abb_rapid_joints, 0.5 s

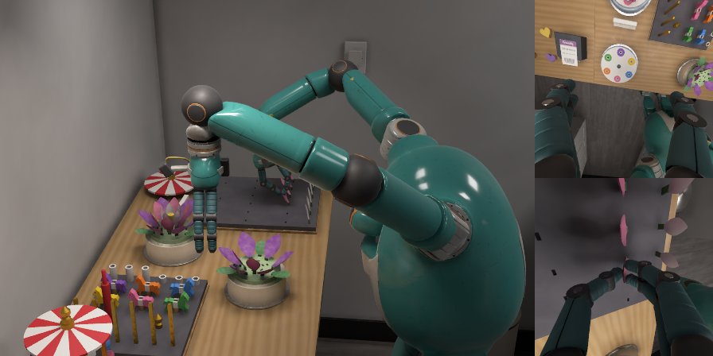R joints 109 89 -120 92 -63 82 18, 362 -464 76, -35 3 -94, -93 10 35, 1, tips 0 -9 145, 12 9 147, -12 9 147. L joints 141 67 -109 52 -60 114 -79, 488 375 440, 0 1 -100, 0 -100 -1, 126, tips 0 75 145, 12 -74 147, -12 -74 147. Torso joints 474. Base. Camera 344 1600 1148, 3 -89 -45, -100 -2 -2
T_ROB_R: MoveAbsJ [109.3,89.5,-120.4,92.2,-63.2,82.4,18.3], vmax, fine, tool0;
T_ROB_R: g_MoveTo 1.3;
T_ROB_R: Set_thumb [0.0,-9.4,145.4];
T_ROB_R: Set_index [11.5,8.8,146.9];
T_ROB_R: Set_middle [-11.5,9.1,147.2];
T_ROB_L: MoveAbsJ [141.0,67.3,-109.1,52.3,-59.7,114.0,-78.7], vmax, fine, tool0;
T_ROB_L: g_MoveTo 126.1;
T_ROB_L: Set_thumb [0.0,75.1,145.4];
T_ROB_L: Set_index [11.5,-74.1,146.5];
T_ROB_L: Set_middle [-11.5,-74.1,146.5];
Set_torso [473.9];
Set_base [0.0,0.0,0.0];

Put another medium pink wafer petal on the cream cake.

T_ROB_R: MoveAbsJ [110.7,90.5,-119.7,92.6,-63.3,84.5,18.6], vmax, fine, tool0;
T_ROB_R: g_MoveTo 0.0;
T_ROB_R: Set_thumb [0.0,-6.4,144.1];
T_ROB_R: Set_index [11.5,4.5,145.4];
T_ROB_R: Set_middle [-11.5,3.5,145.4];
Set_base [0.0,0.2,0.0];
